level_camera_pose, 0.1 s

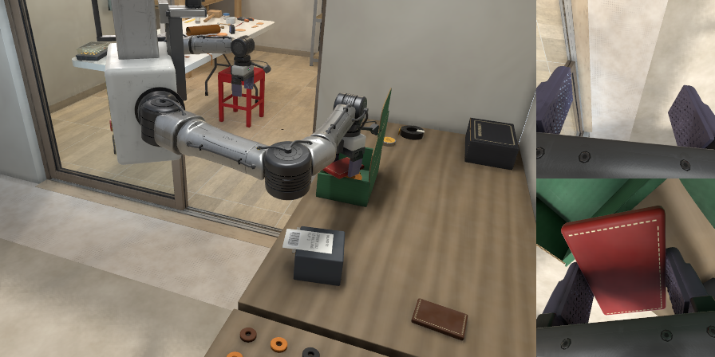R 228 602 1152, 0 100 0, 64 0 -77, 69. L -85 605 1806, 0 100 0, -41 0 -91, 94. Base. Camera 739, 1 49 87, 100 -3 0
R557650538500600500564500423069 L479651701500600500459500409094 B500500500

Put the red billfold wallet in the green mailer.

R562652551501600500564500423064
